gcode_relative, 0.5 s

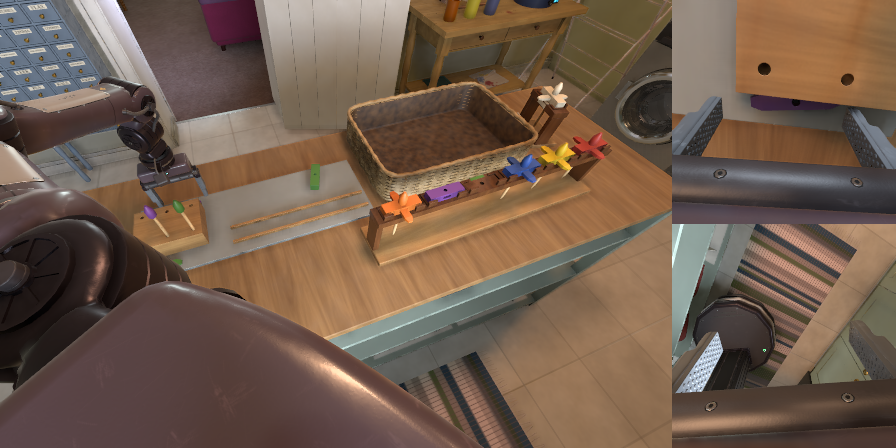R 495 -363 1176, 0 0 -100, 0 -100 0, 110. L 289 689 938, -1 -1 -100, -85 52 0, 104. Base. Head 36 54. Camera 115 48 1542, 47 34 -81, 59 -80 0

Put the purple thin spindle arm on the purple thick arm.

T2 G91 G1 X-8.1 Y9.0 Z-6.0 A0.2 B-0.2 C5.2 S103.8
